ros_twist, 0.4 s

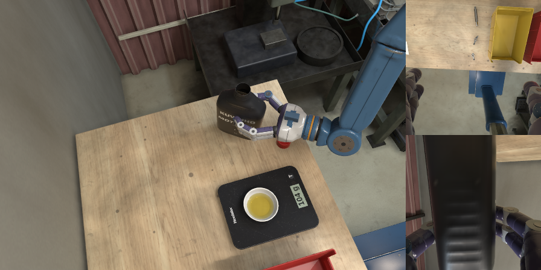R 570 -547 157, 81 -59 -9, 58 81 -11, 49, tips 0 -41 145, 12 26 146, -12 26 146. L 548 224 459, 0 0 -100, 0 -100 0, 126, tips 0 75 145, 12 -74 147, -12 -74 147. Camera 716 -167 838, -5 -46 -89, -96 26 -8

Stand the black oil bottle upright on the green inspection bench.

right_twist: {linear: {x: -0.051, y: -0.030, z: -0.039}, angular: {x: 0.27, y: -0.02, z: -0.37}}
right_gripper: {position: 0.035}
right_thumb: {thumb_x: 0.000, thumb_y: 0.000, thumb_z: 0.000}
right_index: {index_x: 0.000, index_y: 0.000, index_z: 0.000}
right_middle: {middle_x: 0.000, middle_y: 0.000, middle_z: 0.000}
left_twist: {linear: {x: 0.000, y: 0.000, z: 0.000}, angular: {x: 0.00, y: 0.00, z: 0.00}}
left_gripper: {position: 0.126}
left_thumb: {thumb_x: 0.000, thumb_y: 0.000, thumb_z: 0.000}
left_index: {index_x: 0.000, index_y: 0.000, index_z: 0.000}
left_middle: {middle_x: 0.000, middle_y: 0.000, middle_z: 0.000}
